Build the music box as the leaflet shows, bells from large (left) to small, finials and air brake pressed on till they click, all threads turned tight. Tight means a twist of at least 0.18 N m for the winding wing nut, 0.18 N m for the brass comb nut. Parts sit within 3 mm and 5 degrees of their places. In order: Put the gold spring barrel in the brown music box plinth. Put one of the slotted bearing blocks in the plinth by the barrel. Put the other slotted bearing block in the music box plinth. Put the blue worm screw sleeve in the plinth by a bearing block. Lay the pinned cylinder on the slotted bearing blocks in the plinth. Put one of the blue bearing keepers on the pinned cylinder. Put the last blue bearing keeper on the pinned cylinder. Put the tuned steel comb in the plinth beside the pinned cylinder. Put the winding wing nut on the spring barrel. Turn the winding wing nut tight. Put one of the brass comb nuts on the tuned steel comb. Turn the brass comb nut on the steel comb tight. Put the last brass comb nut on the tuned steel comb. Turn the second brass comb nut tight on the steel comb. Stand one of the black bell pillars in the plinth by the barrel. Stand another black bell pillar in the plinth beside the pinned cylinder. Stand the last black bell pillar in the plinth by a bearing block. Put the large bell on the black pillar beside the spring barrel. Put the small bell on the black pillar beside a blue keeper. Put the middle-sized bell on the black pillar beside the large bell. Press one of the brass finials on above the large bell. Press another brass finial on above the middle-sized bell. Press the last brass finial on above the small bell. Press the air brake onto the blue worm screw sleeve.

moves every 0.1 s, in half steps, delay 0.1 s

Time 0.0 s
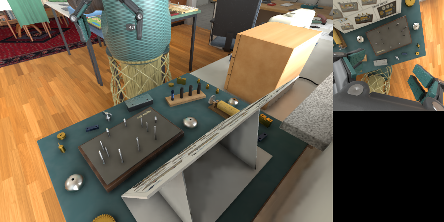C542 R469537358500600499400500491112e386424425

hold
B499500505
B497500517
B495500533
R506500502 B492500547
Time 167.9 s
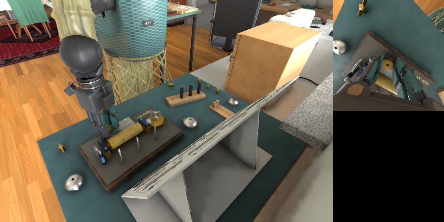C542 R454599344501600499516500599032e438436401

R501500498500390500500e427504477
R502500501500392500500
R499500502498392499500e427510480
R500498500497392500500e424512481
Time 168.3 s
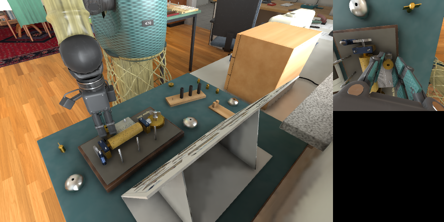C542 R454599344501600500437501578032e422437396

R500498500499392502500
R500500500500392500500
R500500500500392500500
R500500500500392500500e418530479
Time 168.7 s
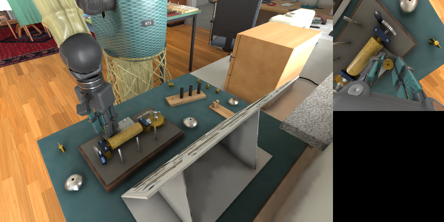C542 R454599344501600499401501515032e406441392

R502500501498394499500
R500500500498392499500e416540479
R500500500499392502500
R500500500499392502500e424546481
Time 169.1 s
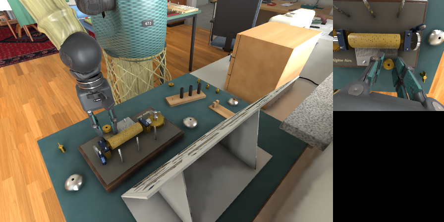C542 R454599344501600499429500429032e388449387

R502500501500390500500
R499500502500392500500
R500500500498392499500e441546485
R502500501498392499500e442548487
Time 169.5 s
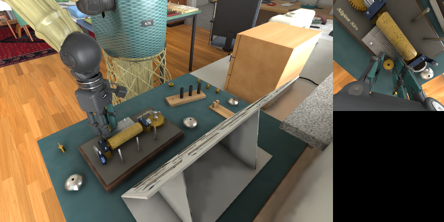C542 R454599344501600499495499400032e373460384

R502500501500394500500
R499500502499396502500e462542491
R502498501499396502500
R502498501500396500500e468538493
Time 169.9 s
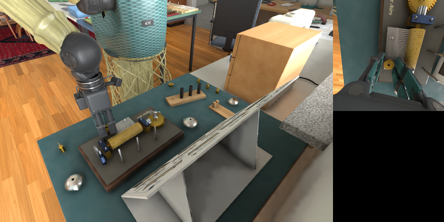C542 R454599344501600499569499428032e364469382

R502500501500398500500
R500502500498398499500e472534494
R500500500498396499500
R500500500500396500500e478530496
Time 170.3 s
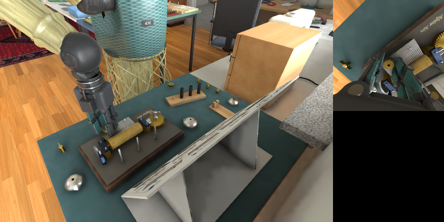C542 R454599344502600499600498508032e358476380

R502498501499396502500e478534496
R502498501500396500500e469546494
R500500503500444500483e490516497
R500500500500528500500
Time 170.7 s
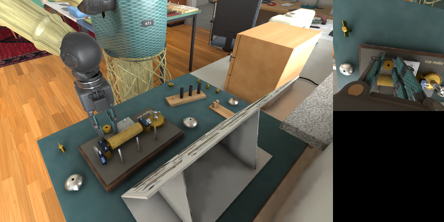C542 R454599344501600500583499556026e354482380

R503498502500586500500
R499498502500604500500
R499498502500604500500e521470506
R499498502502606501491
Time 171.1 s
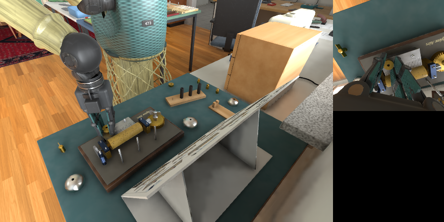C542 R454599344502600499600498493022e359476381

R499498502502606501500e524468505
R499498502500606500500
R499498502500606500500e530464507
R499498502500604500500
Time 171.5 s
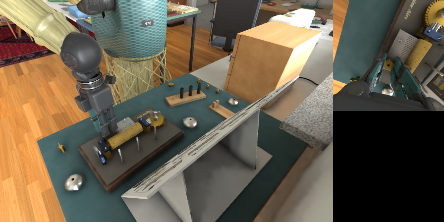C542 R454599344501600499564498423022e365469382

R499498502503606500500e536462509
R499498502503608500500e538460509
R499498502502608501500e547458511
R499498502502610501500
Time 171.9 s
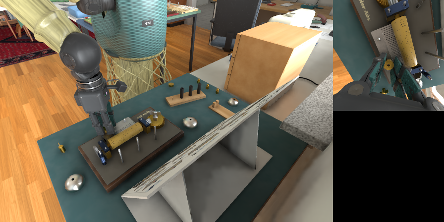C542 R454599344502600499478499402022e373460384

R499498502502610501500e560454513
R499498502502610501500
R499498502502610501500e571456516
R499498502502610501500
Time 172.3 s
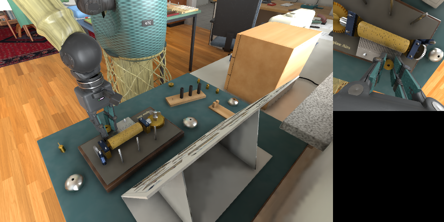C542 R454599344501600498413500451022e388449387

R499498502503608500500
R499498502503610500500
R499498502502610501500e580468520
R500498503502610501500
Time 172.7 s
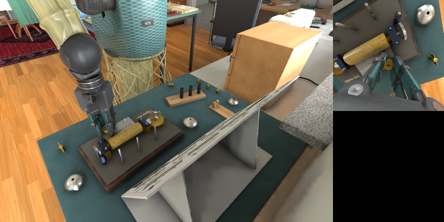C542 R454599344501600499405502532022e405441391

R500498503503610500500
R500498503503610500500
R500498503503608502500e574486521
R500498503503608502500
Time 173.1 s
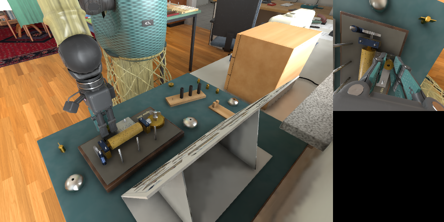C542 R454599344501600499452502588022e422437396

R500498503502608501500
R500498503502608501500
R500498503503610500500e568498519
R502498504504608501500
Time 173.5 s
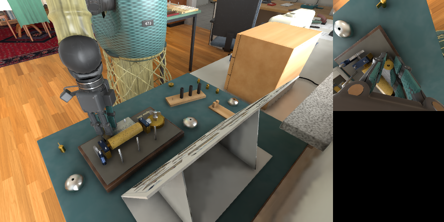C542 R454599344502600499532501595022e437436400

R503498502504602501500e564502518
R503498502502564501500
hold
hold
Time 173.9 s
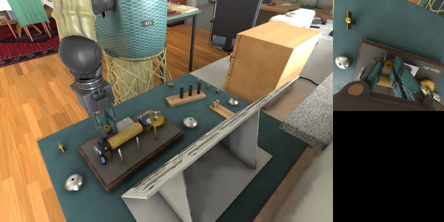C542 R453599344501600499573500568022e446436403

R500498503500452500510
R500498503500406500509
R500498503500390500500
R500500500499390502500e430502480
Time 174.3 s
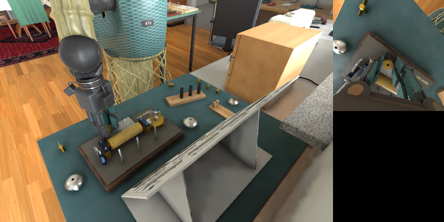C542 R454599344501600500526500597031e437436400

R503500500499390502500
R500498500500392500500
R499498502500392500500
R500500500498392499500e424514478
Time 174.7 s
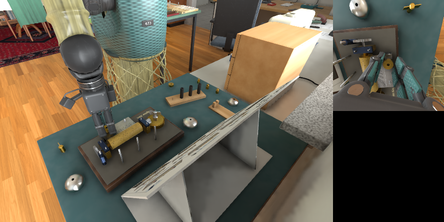C542 R454599344500600500445501584031e421437396

R500500500498392499500
R500500500500392500500e420522477
R500500500499392502500
R500500500499392502500e418532479
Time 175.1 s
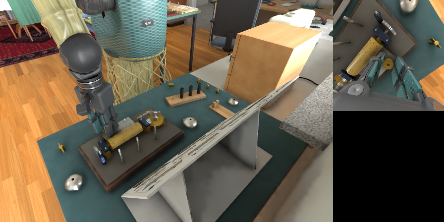C542 R454599344500600499400500505031e404442391

R502500501500392500500
R500500500500390500500
R500498500498392499500e422542481
R502498501498392499500
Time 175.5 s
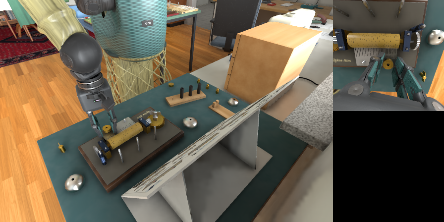C542 R454599344501600499422500437031e386451387

R500500500500392500500e430548483
R502502501500390500500
R502500501500392500500e444548488
R502498501497392500500
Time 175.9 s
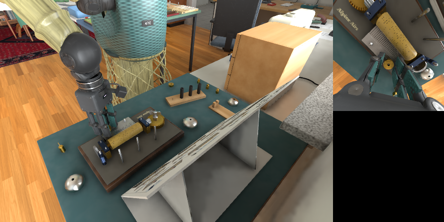C542 R454599344501600500494500400031e372461383

R500498500497392500500e454544491
R502500501500396500500
R500502500500398500500e464540491
R500500500500396500500
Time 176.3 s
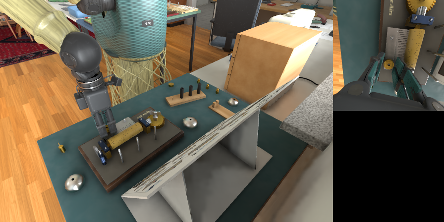C542 R454599344501600499568499427031e363470382

R500500503500396500500e472534494
R502498501498396499500
R500500500497396500500e478530496
R502500501499396502483
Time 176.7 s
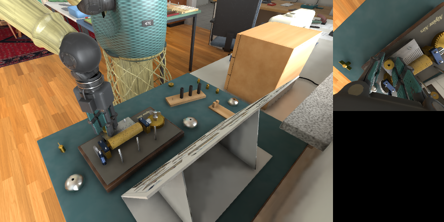C542 R454599344501600499600498498031e358477381

R502500501500398500500e475538494
R502498501500400500500e469544494
R499500502500420500500
R499500502500460500500
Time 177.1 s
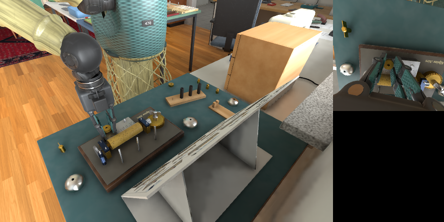C542 R454599344501600500574499567022e354484379

R499500502500490500500
hold
hold
R499500502500544500500e526460505
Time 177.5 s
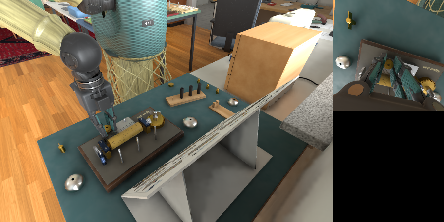C542 R454599344502600500576499565022e353484379

R499500502500590500500
R499500502502604501500
R499500502502606501500
R499500502502606501500e526468505
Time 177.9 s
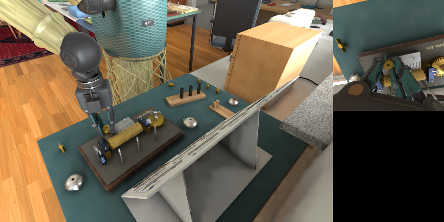C542 R454599344502600499600498503022e360474381

R499500502502606501500
R499500502503606500500e528466506
R499500502501606498500e531466508
R499500502500606500500
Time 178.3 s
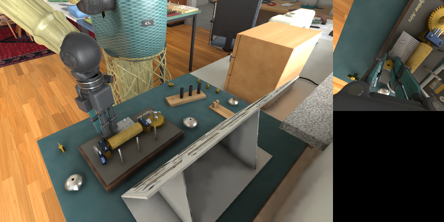C542 R454599344502600499564498423022e366467382

R499500502502610501500e543458510
R499500502502610501500
R499500502502610501500e554454511
R499500502502610501500
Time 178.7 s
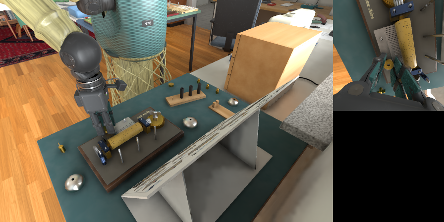C542 R454599344502600499486499401022e376457385

R499500502502610501500e566454515
R499500502502610501500
R499500502503610500500
R499500502503610500500e578460519
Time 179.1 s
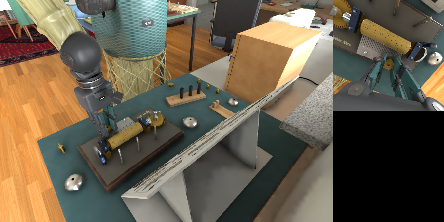C542 R454599344502600498424500435022e392447388

R499500502503610502500
R500500503503608502500e583468520
R500500503502610501500
R500500503502610501500
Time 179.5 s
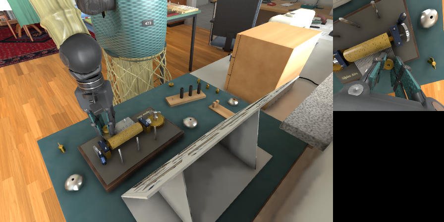C542 R454599344501600499401501514022e409440393

R500498503502610501500e577482521
R500498503502590501500
R500498503502560501500
R500498503502542501500
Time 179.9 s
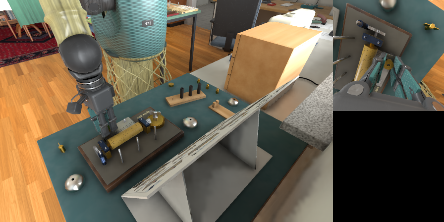C542 R454599344501600499431502572022e422437396

R500498503502536501500
R500498503502536501500
R500498503502536501500
R500498503502536501500
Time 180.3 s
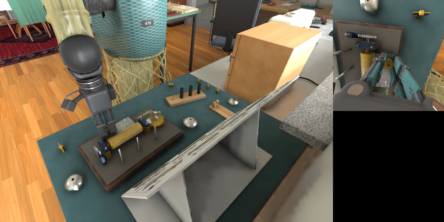C542 R454599344501600499456501590022e428436398

R500498503502536501500
R500500500500486500500
hold
hold
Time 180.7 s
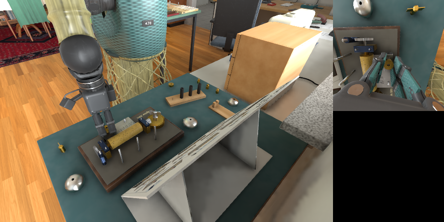C542 R454599344501600499454501589022e429436398

hold
hold
R500500500500508500500
R500500500500518500500
